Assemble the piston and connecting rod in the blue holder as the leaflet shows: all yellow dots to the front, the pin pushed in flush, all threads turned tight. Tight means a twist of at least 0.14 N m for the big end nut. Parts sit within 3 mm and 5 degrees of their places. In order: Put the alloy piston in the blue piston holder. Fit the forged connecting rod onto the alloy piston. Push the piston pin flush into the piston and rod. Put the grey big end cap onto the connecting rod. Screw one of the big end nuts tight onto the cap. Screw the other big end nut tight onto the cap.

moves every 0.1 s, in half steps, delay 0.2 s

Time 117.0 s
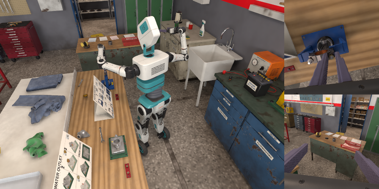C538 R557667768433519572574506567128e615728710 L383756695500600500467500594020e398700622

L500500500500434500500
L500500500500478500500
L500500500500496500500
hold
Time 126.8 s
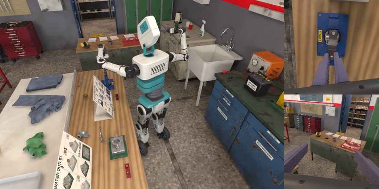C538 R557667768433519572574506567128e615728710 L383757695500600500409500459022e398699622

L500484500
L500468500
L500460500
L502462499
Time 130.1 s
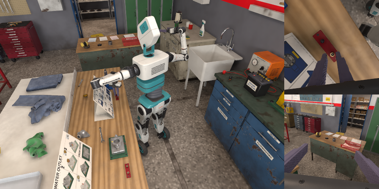C538 R557667768433519572574506567128e615728710 L422798621500600500597500475023e396711553

hold
L500502500
L500510500500506500500
L500520500500510500500
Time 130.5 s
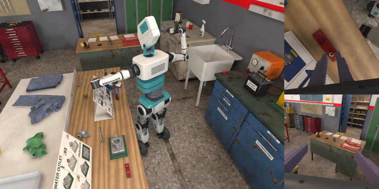C538 R557667768433519572574506567128e615728710 L422798621500600500597500475023e396711553

L498526501500508500500
L498528501
L500518500
hold
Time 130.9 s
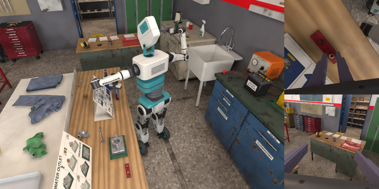C538 R557667768433519572574506567128e615728710 L422803621500600500595500470023e396712554

hold
L500500500500500500477
hold
hold
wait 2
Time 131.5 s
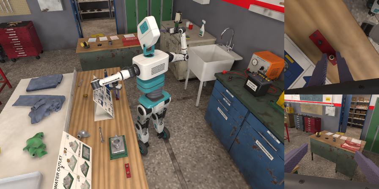C538 R557667768433519572574506567128e615728710 L422804621500600500595500470021e396713554

hold
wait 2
L500480500
L498458501500496500500
L491452509499486498500
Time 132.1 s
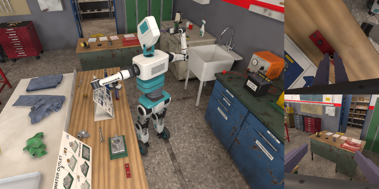C538 R557667768433519572574506567128e615728710 L422804621500600500595500470012e396712554

L486456521499474494500
L478456532498458492500e491488518
L470454541497446490500
L463448551496432488500
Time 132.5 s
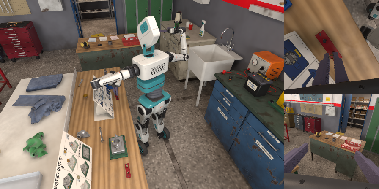C538 R557667768433519572574506567128e615728710 L419792625504600500599496490012e395709555

L458442558495422487500
L457436563493418488500
L456434566492416489500
L456436566489416492500e483486558
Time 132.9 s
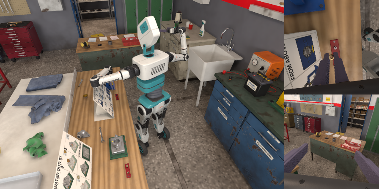C538 R557667768433519572574506567128e615728710 L411779637513599501589488545012e392708562

L457436568487414493500
L457438568486414496500
L457438568486414498500
L458440570485414501500
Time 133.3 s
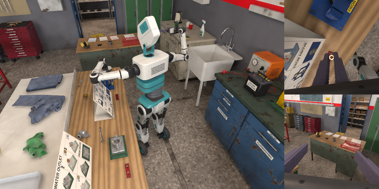C538 R557667768433519572574506567128e615728710 L402767650518598502549489586012e389705576

L458442571486414503500
L460448571487416509500
L464454564487422514500e508464575
L469464557490430516500e510466562
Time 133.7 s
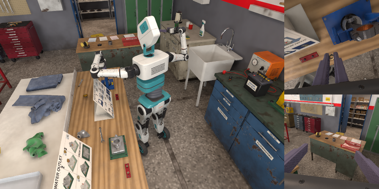C538 R557667768433519572574506567128e615728710 L393754666517599502487500599012e389700593

L474474550495442516500e511474551
L482490539497456515500
L487506527498468513500
L494522514499482507500
